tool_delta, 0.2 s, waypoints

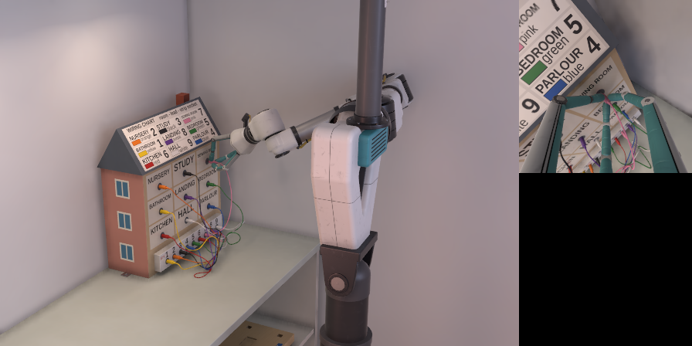R -149 743 2252, -59 58 56, 67 74 -5, 7, tips 0 -9 197, 8 7 199, -8 7 199. Base. Camera 1011, 0 33 94, 100 1 0

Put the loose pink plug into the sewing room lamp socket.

R500498503500500500502t500504499i477493490m523492490 B500500500
